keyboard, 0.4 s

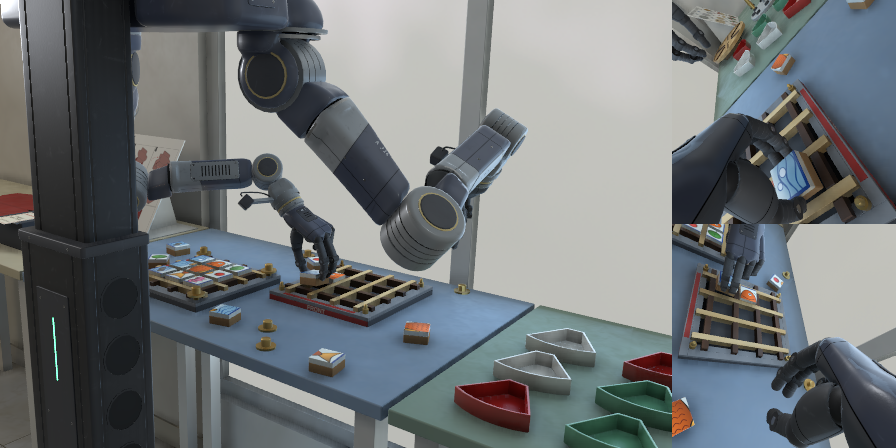R 218 318 1252, 0 100 0, -40 0 92, 18, tips 15 30 124, 24 64 126, 7 64 125, -10 40 66, -22 39 60. L -35 432 1400, 14 99 5, -78 8 62, 41, tips 15 -18 125, 24 -74 126, 6 -73 125, -10 -43 56, -22 -42 51. Base. Camera 491, 1 23 97, 100 -2 0

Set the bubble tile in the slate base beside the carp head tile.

L> f7 w1 i4 j1 x15
